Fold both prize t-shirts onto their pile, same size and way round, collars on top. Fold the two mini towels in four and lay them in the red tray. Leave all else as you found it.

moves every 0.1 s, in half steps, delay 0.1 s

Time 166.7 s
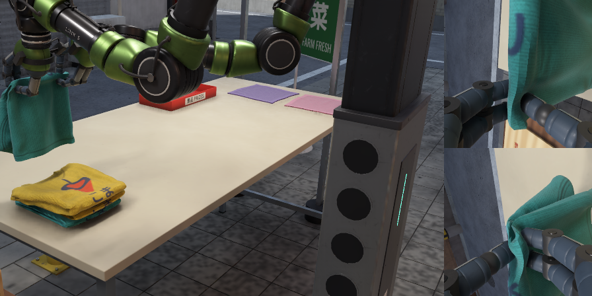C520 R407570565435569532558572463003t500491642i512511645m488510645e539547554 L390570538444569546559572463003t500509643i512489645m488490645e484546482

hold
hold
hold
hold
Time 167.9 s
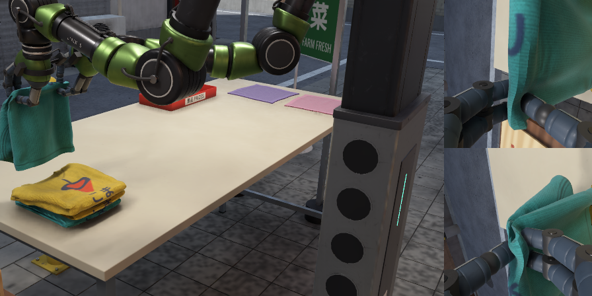C520 R407577565436570532559571462003t500491642i512511645m488510645e539547554 L390577538444570545559571462003t500509643i512489645m488490645e485547481

R513540493 L513538493
R518538490500500498500 L518538490498500499500
R524536488 L523536486
R529532485498500499500 L529532485498500499500
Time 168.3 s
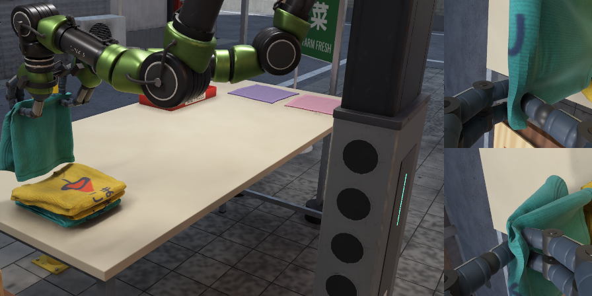C520 R409584563437571531560570461003t500491642i512511645m488510645e540547554 L392585536445571544560570461003t500509643i512489645m488490645e488548479

R533532482 L533530482
R534532480498500499500 L534530480500500498500
R536532479 L536532479
R536532479499500496500 L536532479497500497500
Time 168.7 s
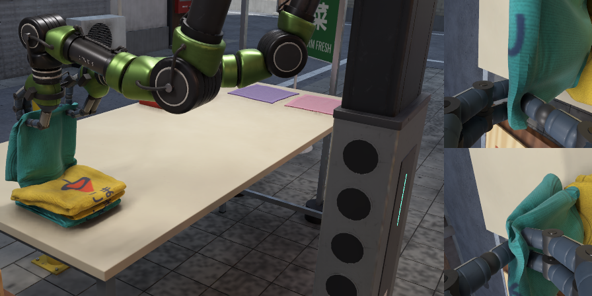C520 R414590560437572530561569461003t500491642i512511645m488510645e544548553 L397590533446572544561570461003t500509643i512489645m488490645e493550476

R538534479 L536532479
R536534479497500497500 L536532477
R536536477 L538536477498500499500
R536536479 L536536477
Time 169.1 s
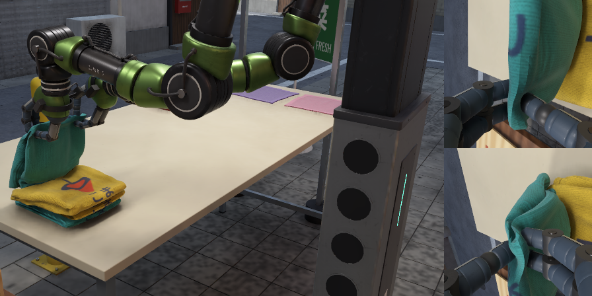C520 R420595557439573530562568460003t500491642i512511645m488510645e547549553 L402595530447573543561568460002t500509643i512489645m488490645e497551474

R536536479500500498500 L536536479499500496500
R536534479 L536534479
R536536479497500497500 L536536479
R536536479 L536534479498500499500
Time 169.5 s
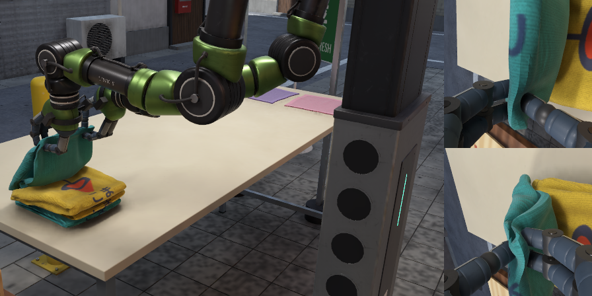C520 R425602553439574529563567460003t500491642i512511645m488510645e550550553 L408602526448574543563567460002t500509643i512489645m488490645e503552471

R534534480 L534534480
R532534480500500498500 L533534482498500499500
R531536482 L531536482
R531536482498500499500 L531536482498500499500
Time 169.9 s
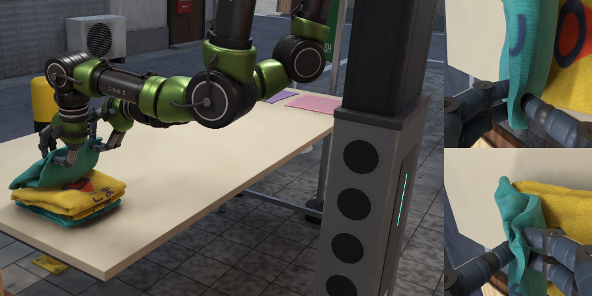C520 R431609549441575529563566459003t500491642i512511645m488510645e553551553 L414609522449575542563566460002t500509643i512489645m488490645e509553468

R529536483498500499500t500515493 L531536482
R529532483 L529534483498502499500
R527532483500500498500 L527532483
R525530486500500498500m500486494 L525530484500500498500
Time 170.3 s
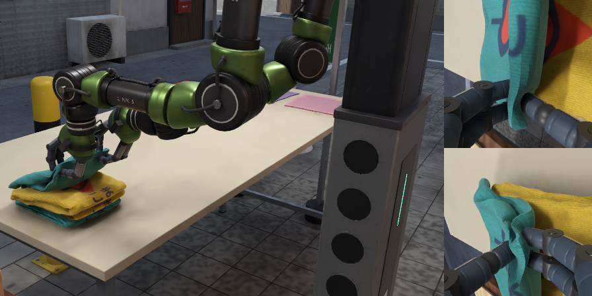C520 R435614547441576528564565459003t500491642i512511645m488510645e554551552 L418614520449576541564565459002t500509643i512489645m488490645e512553467

R523530486 L523530486
R523530486 L523530486
R523528486 L523528486
R522526489 L522526487
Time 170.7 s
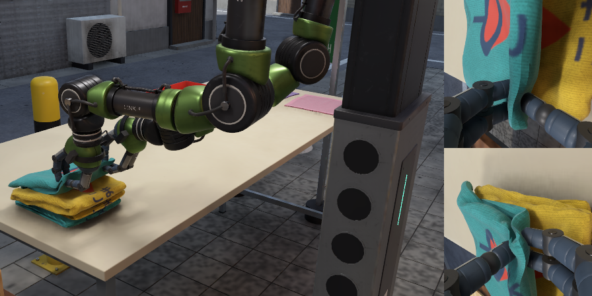C520 R440620544442576528565564459003t500491642i512511645m488510645e555551552 L422620517450576541564565459002t500509643i512489645m488490645e516553465

R519522492 L520522489
R513516493 L515514492
R507508496
hold
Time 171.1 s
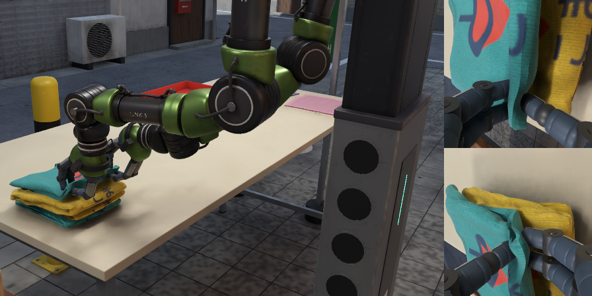C520 R442623543442576528564564459003t500491642i512511645m488510645e555551551 L424623515450576541564565459002t500509643i512489645m488490645e518553464

L502500500
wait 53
R506498499i500487495m500487494 L506498499t500485493i500512495m500512495
R509498496t500507497i500493497m500493497 L509498496t500492496i500507497m500506497
R511496495t500494501i500505500m500505500 L511496495t500506501i500495500m500495500
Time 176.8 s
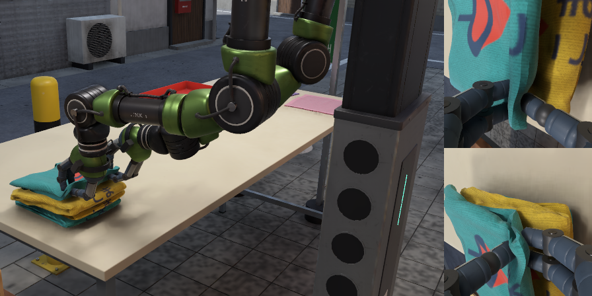C520 R442623543442576528565564459003t500491642i512511645m488510645e555551551 L424623515450576541564565459003t500509643i512489645m488490645e518553464

R511496495t500490503i500507501m500508501 L511494495t500509503i500493502m500492502
R509494496t500482503i500516501m500516501 L509494496t500518503i500484502m500484502
R509494496t500490502i500508501m500508501 L507494496t500510502i500492501m500492501
R507492496t500488501i500511501m500511501 L507494496t500512500i500489500m500489500
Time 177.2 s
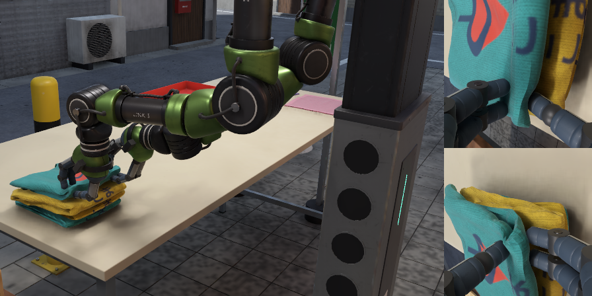C520 R443623542442576528565564459020t500481645i512518646m488518646e556551552 L426623514450576541564565459019t500519645i512482646m488482646e520553463

R509492496t500496500i500504500m500504500 L509492496t500503500i500497500m500497500
R511492493t500494500i500507500m500507500 L511492495t500506500i500493500m500493500
R515492492 L513490493
R522488487 L522488489
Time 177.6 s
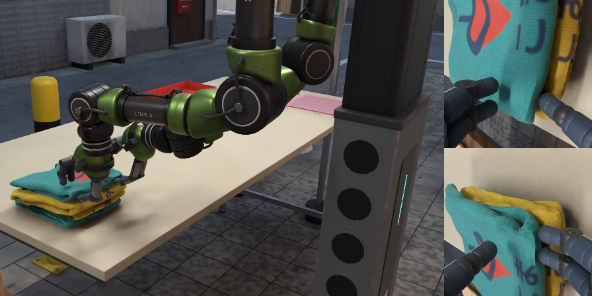C520 R445622541442576528565564459041t500471646i512528646m488528647e558552552 L427622514450576541564565459039t500529646i512472647m488472647e521553462

R529484483 L531484482
R538474479 L538474477
R542462476 L542462476
R540446476 L540446476
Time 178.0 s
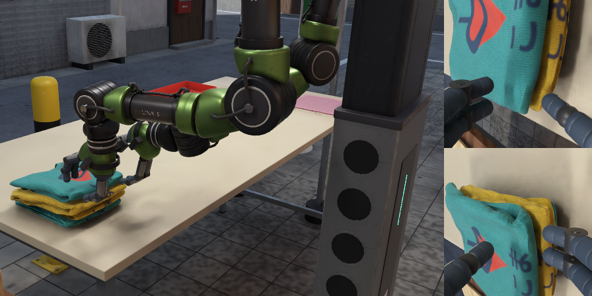C520 R449620538442576528565564459045t500469646i512531646m488530647e561552553 L431620511450576541564565459044t500531646i512470647m488470647e526552461

R538434477 L538434479
R532422480 L532422480
R529418483 L529418483
R523420486 L523420486
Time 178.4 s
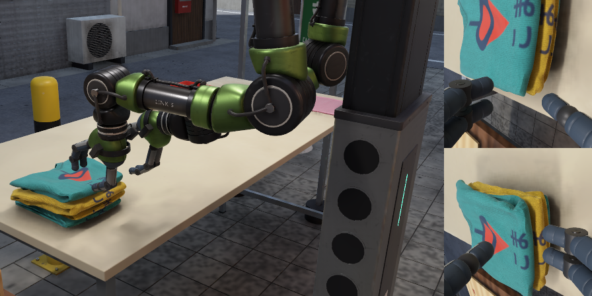C520 R455608534442576528565564458045t500469646i512531646m488530647e569553557 L438608507450576541564565459044t500531646i512469647m488470647e534551457

R518430490 L518430490
R513454493 L513454493
R507476496 L507476496
hold
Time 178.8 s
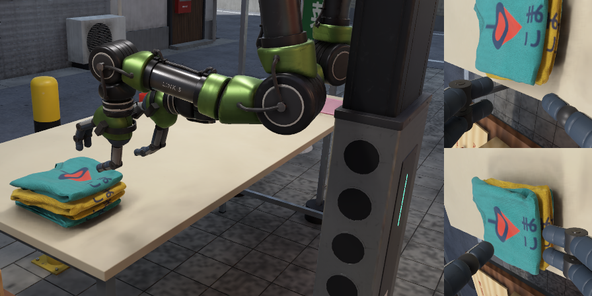C520 R458598532442577528565564459045t500469646i512531646m488530647e572553559 L440598505450576541564565459044t500531646i512469647m488470647e536550456

hold
hold
R504500518500488508500 L503498514499494496500
R508498533500478516500 L508498525501490494500
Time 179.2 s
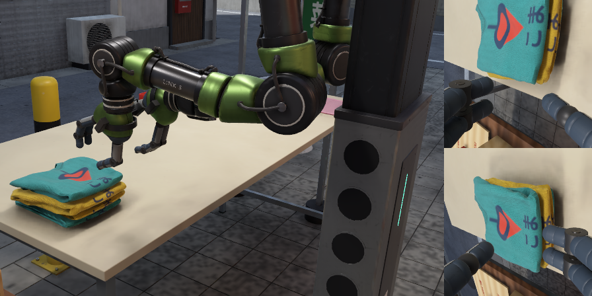C520 R458597532442576528565564459045t500469646i512531646m488530647e572553559 L441597505450576541564565459044t500531646i512469647m488470647e537550456

R514498550501470520500 L511496538500486492500
R518496557501470520500 L514496544500486490500
R519498563500472516500 L516494550500488490500
R518498570501476512500 L515494554500488492500
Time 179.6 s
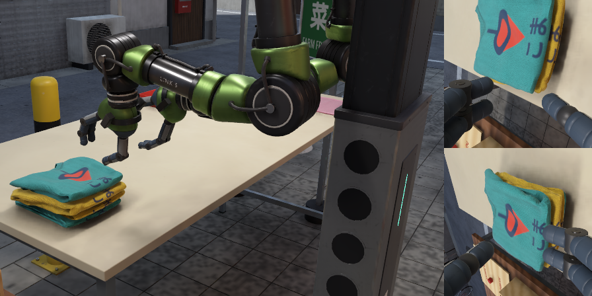C520 R459596540430570518563571469045t500469646i512531646m488530647e582553565 L442596511451579537570561464044t500531646i512469647m488470647e533551456

R517498574500478508500 L516494558500490492500
R518496578501482504500 L517494562500490492500
R520496584500486500500 L518494566500492492500
R521494588501490498500 L518494568500492492500
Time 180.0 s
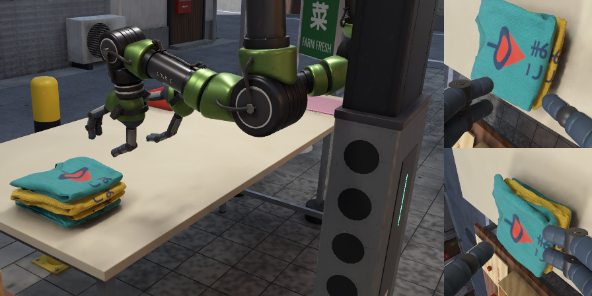C520 R462596553426567508564574477045t500469646i512531646m488530647e594550566 L445596521453581534576557468044t500531646i512469647m488470647e527552457

R522494592501492496500 L519494572502492491500
R522494593500494492500 L519494574500492492500
R520492596501496487500 L520494575500492492500
R521492598501498485500 L520494577500492492500
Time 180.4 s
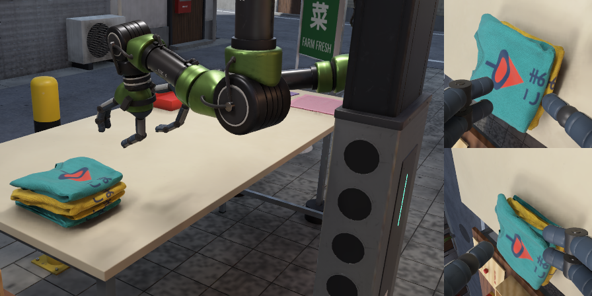C520 R465595568428569505567572480045t500469646i512531646m488530647e601549559 L448595533455583531580554472044t500531646i512469647m488470647e520553460

R518492594502500483500 L519494574500492492500
R517494590502500481500 L519494572501490494500
R518496586501500479500 L518494566501490494500
R518496584501500477500 L517494564501490494500
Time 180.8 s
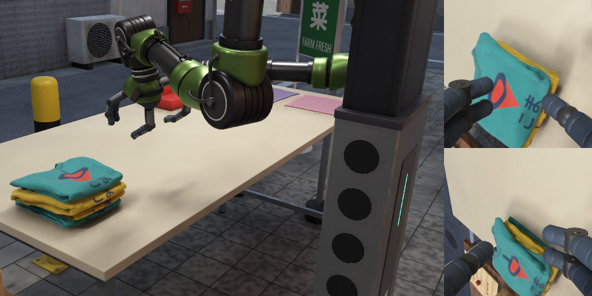C520 R469594586436577505575563481045t500469646i512531646m488530647e598549550 L451594547457586528584550477044t500531646i512469647m488470647e512553468

R517494582500502475500 L517494562500490492500
R516494578502502473500 L519494561498488492500
R515494574499504471500 L516494558498488492500
R515494571499502469500 L515494556498488490500
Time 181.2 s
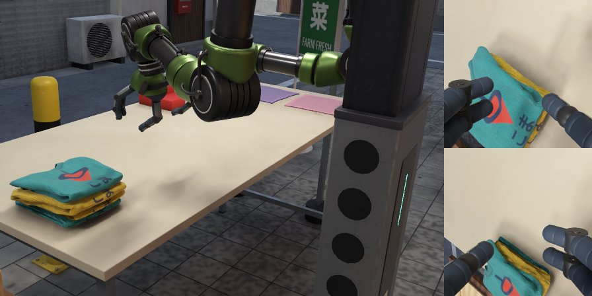C520 R471593600448586505584552481045t500469646i512531646m488530647e589551550 L454593558458588524587546483044t500531646i512469647m488470647e508552476

R513492565499504469500 L514494552496486491500
R510492561499504467500 L513494548496486491500
R509494557499506467500 L514496544496484491500
R508494553498506466500 L512496540494484491500
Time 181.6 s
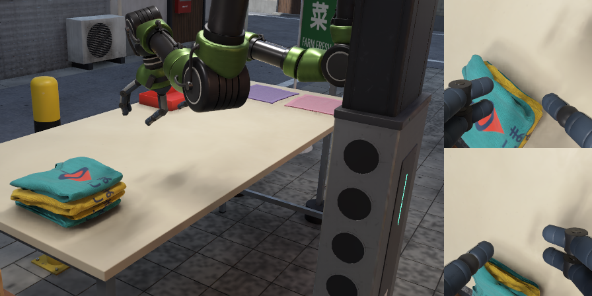C520 R473593609463593505590537479045t500469646i512531646m488530647e582552553 L456593565461590520590542488044t500531646i512469647m488470647e505551482

R509494547498508464500 L511496537494484491500
R507494539496508466500 L507496531494484491500
R504496526498506476500 L505498519
R503496512499504488500 L504498509497494497500
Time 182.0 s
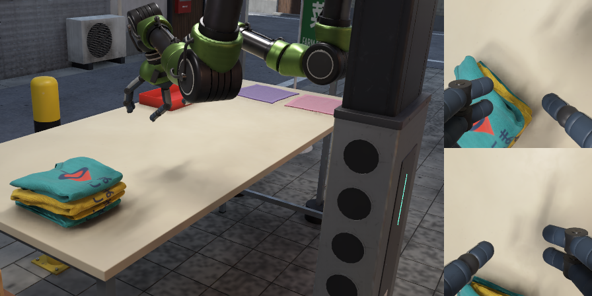C520 R475592618482598504595518474045t500469646i512531646m488530647e572553560 L457592572464593512593537495044t500531646i512469647m488470647e501549490

hold
hold
hold
hold
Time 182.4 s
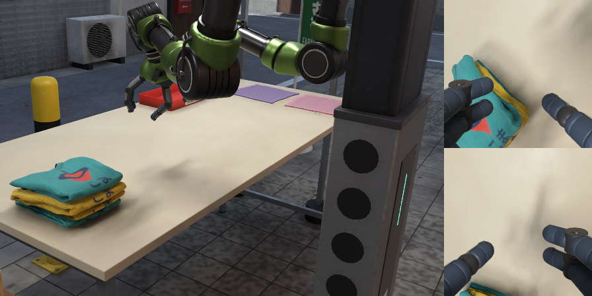C520 R475592618485599504595515473045t500469646i512531646m488530647e570553561 L457592573465593511593536496044t500531646i512469647m488470647e501548492

hold
R500500498 L500500498
L499500496
R499498496
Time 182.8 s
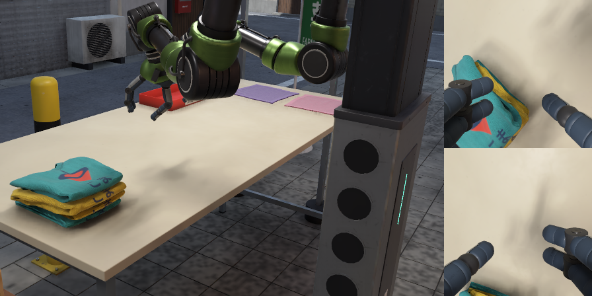C520 R475592618485599504595515473045t500469646i512531646m488530647e570553562 L457592573465593511593536496044t500531646i512469647m488470647e501548492

L499498496
hold
hold
hold
hold
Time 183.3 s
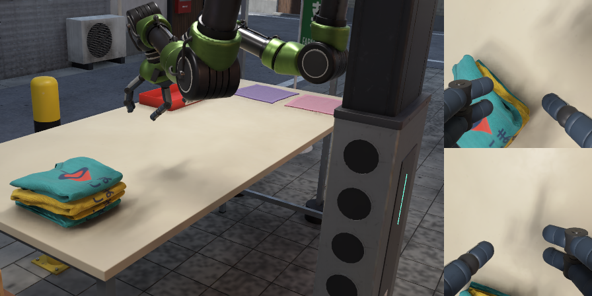C520 R475592618485599504595515473045t500469646i512531646m488530647e570553562 L457592572465593511593536496044t500531646i512469647m488470647e501548492

B501498500
B502494499
B505489498
B507484497
L503500503 B509479496
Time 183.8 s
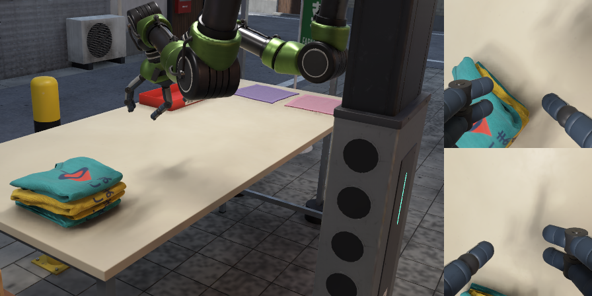C520 R476592621485599505595515473045t500469646i512531646m488530647e570553566 L458592575465593512593536496044t500531646i512469647m488470647e501548496

B510474496
B512470495
B514466495
B516461493
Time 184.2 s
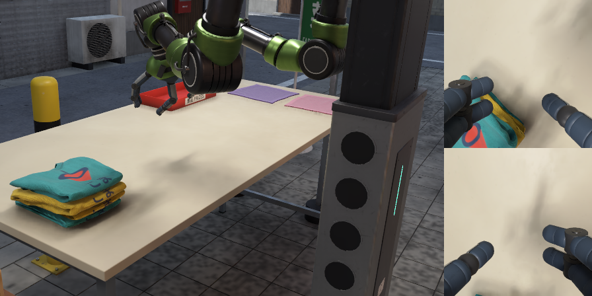C520 R479592632486599505595515472045t500469646i512531646m488530647e573553575 L460592587465593512593536495044t500531646i512469647m488470647e503548506

B518457493
B519454492
B520450492
B522446491
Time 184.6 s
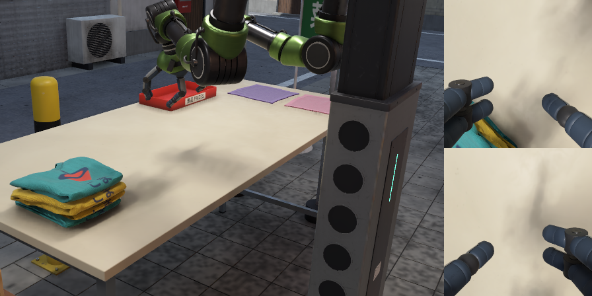C520 R485592655486599505594515470045t500469646i512531646m488530647e579553598 L466592610466593513593536493044t500531646i512469647m488470647e507548531

B523443491
B524441490
B525438489
B527435489
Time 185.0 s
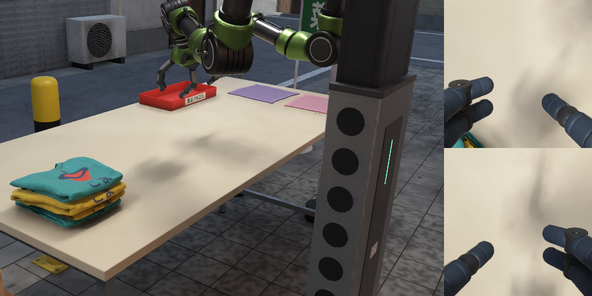C520 R493592679486599505593515467045t500469646i512531646m488530647e584553617 L472592634466593513593536491044t500531646i512469647m488470647e511548551

B527433489
B528432489
B528430488
B529429488
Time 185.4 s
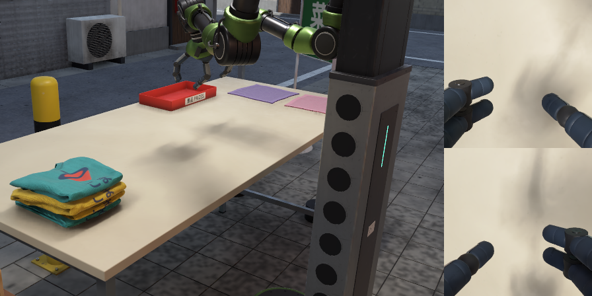C520 R504592710486599506592515464045t500469646i512531646m488530647e593553645 L481593666466593514593536488044t500531646i512469647m488470647e518548582

B529428488
B529428488
B529427488
B529427488
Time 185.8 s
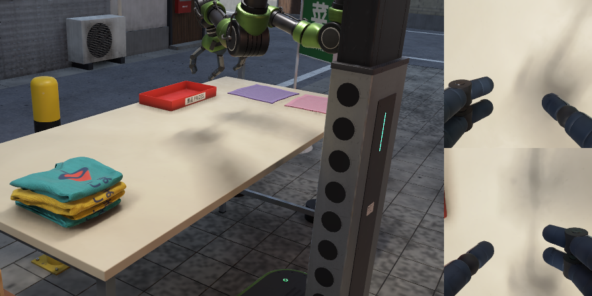C520 R517592744486599506591515461045t500469646i512531646m488530647e603553675 L493592700467593515592536484044t500531646i512469647m488470647e526548615

B529428488
B529429488
B529430488
B528431488
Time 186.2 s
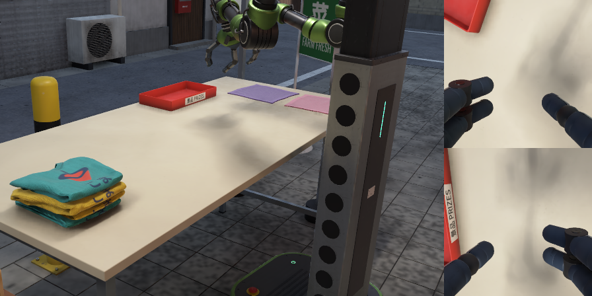C520 R531592777486599506589515458045t500469646i512531646m488530647e615553706 L506592735467593517592536481044t500531646i512469647m488470647e536548648

B527433489
B526435489
B525437490
B524440490
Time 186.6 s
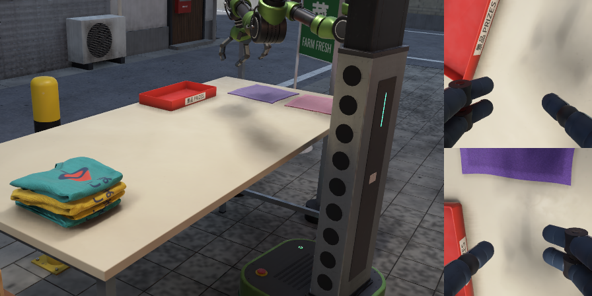C520 R545592808486599507588515455045t500469646i512531646m488530647e627553733 L519592766468593518591536478044t500531646i512469647m488470647e546548678

B523443491
B522446491
B521450492
B520454492
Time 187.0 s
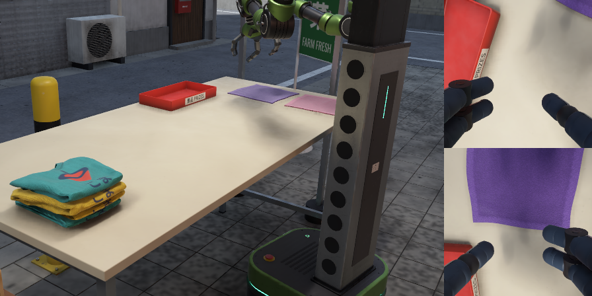C520 R560592836487599507587515452045t500469646i512531646m488530647e640553762 L532592796468593519590536475044t500531646i512469647m488470647e557548710

B518457492
B516461493
B514465494
B512470495
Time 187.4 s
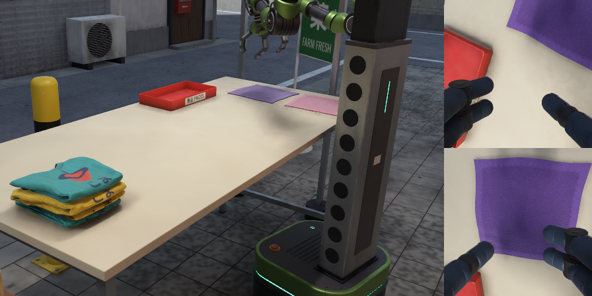C520 R568592853487599507586515451045t500469646i512531646m488530647e647553775 L540593813469593519590536474044t500531646i512469647m488470647e563548724

B511474496
B509479497
B507483497
B505488498
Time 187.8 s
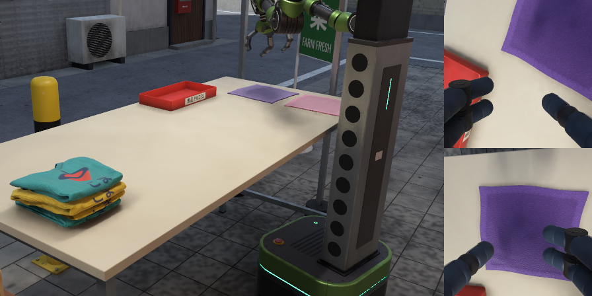C520 R575592865487599508585515450045t500469646i512531646m488530647e652553786 L546592825469593520589536473044t500531646i512469647m488470647e567548735

B503493499
hold
hold
hold
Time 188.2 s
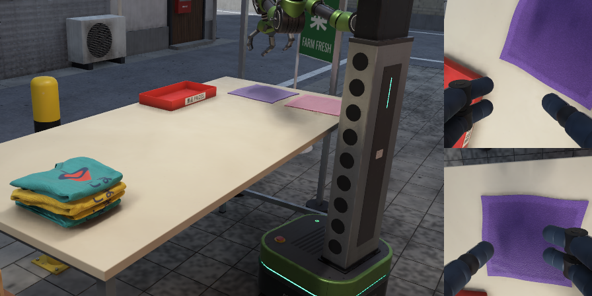C520 R577592868487599508585515449045t500469646i512531646m488530647e654553789 L548592829469593520589536472044t500531646i512469647m488470647e569548739

hold
hold
hold
R502500500 L502500500
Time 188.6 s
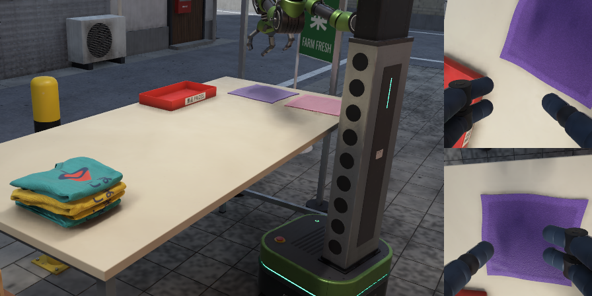C520 R577592868487599508585515449045t500469646i512531646m488530647e654553789 L548592828469593520589536472044t500531646i512469647m488470647e569548739

R501508498e498510500 L501508498e500510502
R501522496e498524500 L501524496e500524500
R501540496e498540500 L501542496e500540500
R500556498e500550500 L500556498e500548500
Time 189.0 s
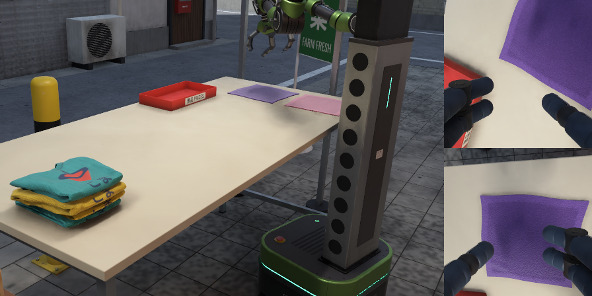C520 R577594868487599508585515449045t500469646i512531646m488530647e654554789 L548594828469593520589536472044t500531646i512469647m488470647e569550739

R500564498e500552500 L500562498e500552500
R500560498e500552500 L500558498e500552500
R501552498e500552500 L500554498e500552500
R501548498e499552502 L501548498e499552502
